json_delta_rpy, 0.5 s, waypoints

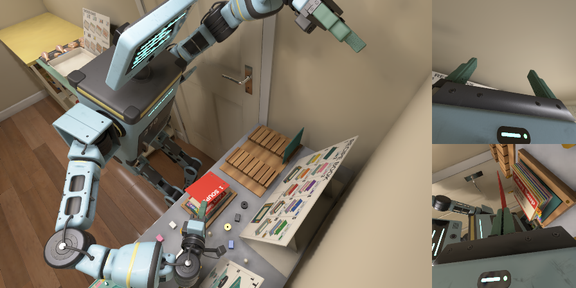R 461 -248 107, -29 93 -23, -4 -25 -97, 2. L 734 3 587, 77 -54 -34, -32 -78 54, 110. Base. Camera 711 -472 811, -36 53 -77, 89 44 -12

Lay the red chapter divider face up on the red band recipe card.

{"right": {"position": {"x": -0.4, "y": 0.0, "z": -13.3}, "rotation": {"roll": 0.0, "pitch": 1.8, "yaw": -0.3}, "grip": 0.00}, "left": {"position": {"x": 0.2, "y": 0.5, "z": -0.5}, "rotation": {"roll": 0.0, "pitch": 0.1, "yaw": 0.0}}, "base": {"forward": -0.1, "left": 0.1, "turn_left": 0.0}}
